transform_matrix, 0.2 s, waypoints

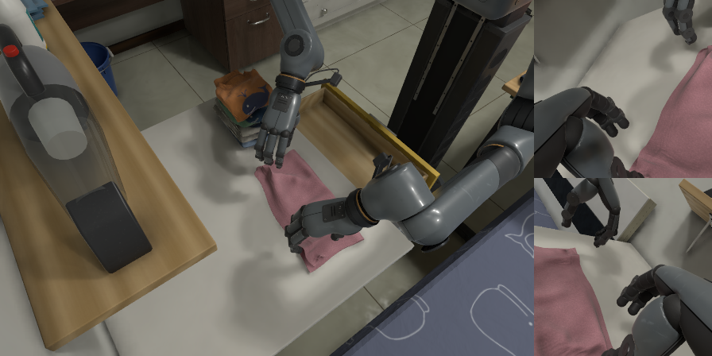R 539 6 837, 15 9 -98, 84 51 17, 57, tips 17 10 124, 27 83 125, 6 83 125, -16 83 121. L 604 211 828, -1 0 -100, -79 61 0, 56, tips 16 -10 123, 27 -83 124, 6 -84 125, -16 -84 121. Base. Camera 879 423 1496, -34 -47 -82, -81 58 0
right matrix: -0.520 0.841 0.147 0.539 0.854 0.512 0.093 0.006 0.003 0.174 -0.985 0.837; gripper: 0.057; thumb: 0.017 0.010 0.124; index: 0.027 0.083 0.125; middle: 0.006 0.083 0.125; ring: -0.016 0.083 0.121
left matrix: -0.609 -0.793 -0.006 0.604 -0.793 0.609 -0.004 0.211 0.007 0.002 -1.000 0.828; gripper: 0.056; thumb: 0.016 -0.010 0.123; index: 0.027 -0.083 0.124; middle: 0.006 -0.084 0.125; ring: -0.016 -0.084 0.121
base: 0.000 0.000 0.000

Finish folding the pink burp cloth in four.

right matrix: -0.683 0.724 0.097 0.525 0.730 0.676 0.100 0.017 0.006 0.139 -0.990 0.845; gripper: 0.060; thumb: 0.017 0.009 0.124; index: 0.027 0.084 0.125; middle: 0.006 0.085 0.125; ring: -0.016 0.085 0.121
left matrix: -0.742 -0.671 -0.009 0.601 -0.671 0.742 -0.010 0.205 0.014 -0.002 -1.000 0.836; gripper: 0.059; thumb: 0.016 -0.009 0.123; index: 0.027 -0.084 0.124; middle: 0.006 -0.085 0.125
